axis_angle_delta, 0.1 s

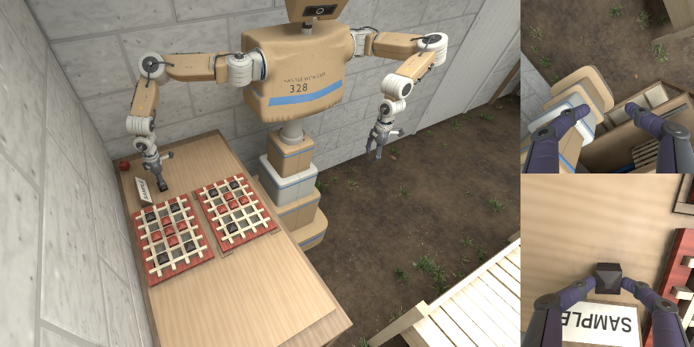R 8 -665 850, 0 0 -100, 99 11 0, 31, tips 0 -23 146, 0 25 147. L 367 143 977, 0 0 -100, 88 -47 0, 45, tips 0 31 146, 0 -31 146. Base. Camera 874 -635 1718, -61 32 -73, 45 89 1

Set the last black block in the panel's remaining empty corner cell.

right position: 0.0 0.0 0.0; gripper: 1.4; thumb: 0.0 1.8 -0.8; index: 0.0 -2.8 -1.2
left position: 0.0 0.0 0.0; gripper: 4.5; thumb: 0.0 0.0 0.0; index: 0.0 0.0 0.0
base: 0.0 0.0 0.0
